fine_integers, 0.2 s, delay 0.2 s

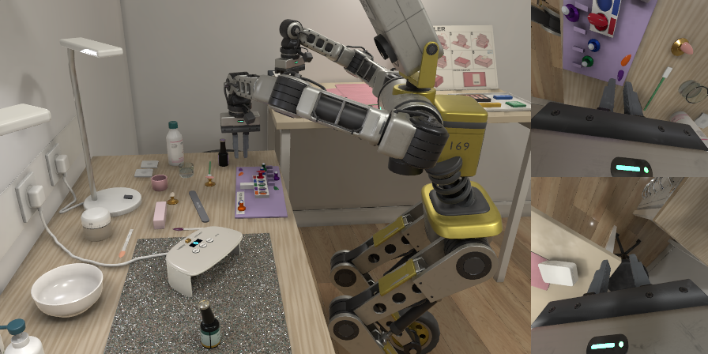R 386 -376 918, 0 0 -100, 50 87 0, 35. L 498 -74 809, 0 0 -100, 96 29 0, 16. Base. Camera 240 1172 1314, 13 -90 -42, -99 -15 0
38581,-37610,91834,8155,30326,45,3497,49773,-7434,80876,-18757,-25146,-23,1571,0,0,0

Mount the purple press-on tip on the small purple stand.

38584,-37615,91837,8154,30316,55,3497,49826,-7352,80590,-18833,-25145,-38,1571,0,2,3
